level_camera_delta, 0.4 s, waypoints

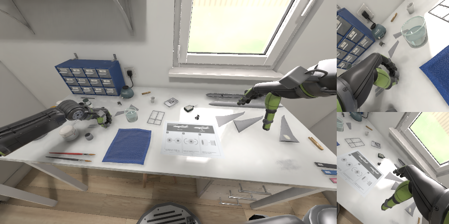R 276 251 270, 0 100 0, -15 0 99, 96, tips 15 -12 123, 21 106 124, 4 106 125, -13 107 122, -28 104 102. L -353 485 429, -1 100 0, -11 0 -99, 18, tips 15 -29 124, 24 -62 125, 6 -63 126, -10 -41 60, -22 -40 54. Base. Camera 500, 0 68 74, 100 0 0

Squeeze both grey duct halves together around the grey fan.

R500500500 L500500500500500500484t502478493i498512496m499513495r500499497l500499497 B500500500
